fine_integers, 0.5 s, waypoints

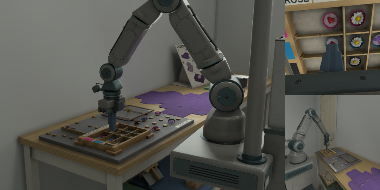R 478 86 875, 0 0 -100, -11 -99 0, 0. Base. Camera -314 1274 1374, 47 -85 -25, -87 -48 0
47765,8556,87492,31360,-1671,-29,0,0,0,0

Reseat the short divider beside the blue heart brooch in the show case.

62896,9306,92044,31364,-1668,-6,2200,-5,1,-3
